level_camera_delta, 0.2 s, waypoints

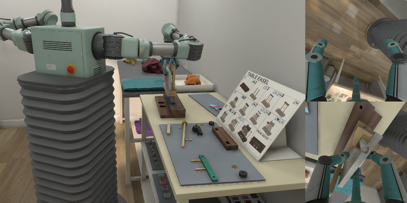R 95 346 1508, 0 100 2, -100 0 -8, 38, tips 0 -27 147, 23 14 147, -23 14 146. L -609 290 1609, 0 100 -1, 94 0 -33, 142, tips 0 82 146, 72 -41 146, -72 -41 146. Base. Camera 571, 1 33 94, 100 -2 0

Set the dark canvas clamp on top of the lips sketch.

R500469499500500500533t500481500i516509500m484509500 L500500500t500500501i499500500m500500500 B500500500
